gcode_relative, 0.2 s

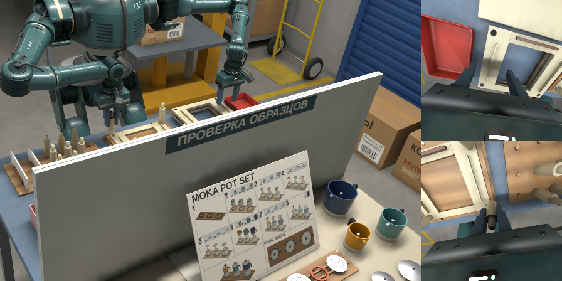R 300 -117 84, 0 0 -100, 1 -100 0, 21. L 337 361 82, 0 0 -100, 1 -100 0, 66. Base. Camera 1571 -776 1067, -61 54 -58, 58 80 14

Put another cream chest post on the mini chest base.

T1 G91 G1 X-11.4 Y14.2 Z-0.8 A0.0 B0.0 C0.0 S12.8
